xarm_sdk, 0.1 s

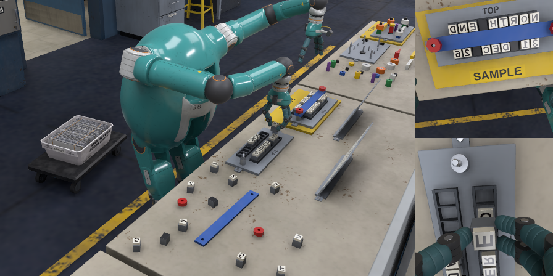R 391 149 93, 0 -1 -100, 98 20 0, 21, tips 0 -19 145, 12 19 147, -12 19 146. L 276 517 248, 1 0 -100, 3 -100 0, 126, tips 0 75 145, 12 -74 147, -12 -74 147. Base. Camera 1284 -1199 954, -58 63 -51, 72 70 4
right.set_servo_cartesian([391.0, 148.9, 92.9, 179.9, 0.3, 101.4])
right.set_gripper_position(144)
right.move_thumb(0.0, -19.4, 145.3)
right.move_index(11.5, 18.9, 146.5)
right.move_middle(-11.5, 19.2, 146.5)
left.set_servo_cartesian([275.7, 517.2, 247.8, -180.0, -0.3, 1.5])
left.set_gripper_position(850)
left.move_thumb(0.0, 75.1, 145.4)
left.move_index(11.5, -74.1, 146.5)
left.move_middle(-11.5, -74.1, 146.5)
base.move(0.0, 0.0, 0.0)

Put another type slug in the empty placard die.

right.set_servo_cartesian([390.3, 172.8, 69.9, 179.5, 0.0, 102.2])
right.set_gripper_position(46)
right.move_thumb(0.0, -10.6, 142.5)
right.move_index(11.5, 11.9, 144.5)
right.move_middle(-11.5, 12.1, 144.4)
left.set_servo_cartesian([276.0, 516.8, 247.9, -180.0, -0.3, 1.5])
base.move(0.1, -0.1, 0.0)
